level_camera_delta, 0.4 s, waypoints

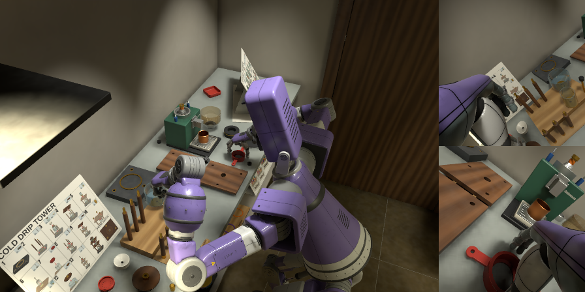R 107 1279 1498, 0 100 0, -92 0 40, 82, tips 15 -2 125, 23 96 126, 6 95 125, -10 40 66. L -158 929 866, 0 100 0, 85 0 -53, 43, tips 15 -18 124, 24 -75 126, 6 -76 125, -10 -40 66. Base. Camera 1313, 0 64 77, 100 -1 0

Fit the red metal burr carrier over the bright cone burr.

R500511500500500500490t500504500i500496500m500492500r500501499 L501501500500500500499t500499500i500501500r500500500 B501500500
